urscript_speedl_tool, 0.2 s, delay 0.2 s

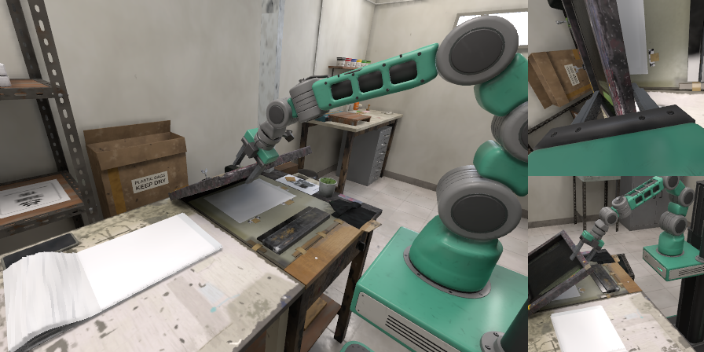R -53 317 760, -42 81 40, 59 58 -56, 65. Camera 1313, 2 40 92, 100 -5 0

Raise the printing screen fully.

speedl(in_tool([0.001, -0.197, -0.049, 0.00, 0.00, 0.00]), a=5)
rq_move(107)
